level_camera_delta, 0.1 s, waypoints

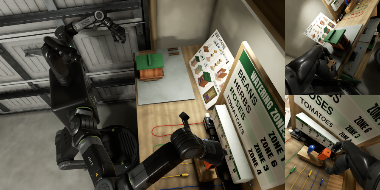R 177 725 217, -1 100 1, 100 1 7, 69, tips 15 5 125, 24 89 126, 6 89 126, -10 40 66, -22 39 59. L -232 829 1047, 11 99 -6, -87 12 48, 10, tips 18 -29 106, 18 -64 108, 6 -43 74, -10 -40 66, -21 -39 59. Base. Camera 1015, -8 81 58, 100 9 0

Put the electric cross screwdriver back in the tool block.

R488498499500499501501t500500500i500500500m500500500r500500500l500500500 L501500500500501500501t500501500i500501500m500500499r500500500l500500499 B500500500
